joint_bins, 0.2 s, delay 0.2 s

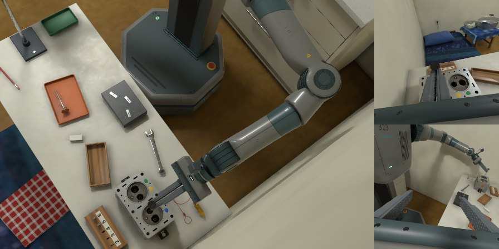R joints 25 54 -5 133 -52 80 -40, 360 -174 322, -20 89 -41, 98 21 0, 128. L joints 66 79 -79 93 -94 19 -1, 719 545 187, 82 -22 -52, -26 -97 0, 4. Torso joints 664. Camera 854 629 1357, -31 -15 -94, -68 72 11

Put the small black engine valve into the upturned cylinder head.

128 128 128 128 128 128 128 255 124 125 127 124 128 122 125 0 128
